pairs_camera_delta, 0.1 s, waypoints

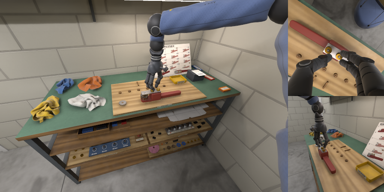R 70 -68 740, 0 79 61, -72 43 -55, 22, tips 0 -23 177, 15 21 178, -15 21 178. Camera 512, 0 -80 -60

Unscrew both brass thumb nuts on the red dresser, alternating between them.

position x=-5 y=+1 z=-3 rotation rx=+0.0 ry=+19.1 rz=+14.5 grip=-1 thumb thumb_x=+0 thumb_y=+0 thumb_z=+0 index index_x=+0 index_y=+0 index_z=+0 middle middle_x=+0 middle_y=+0 middle_z=+0
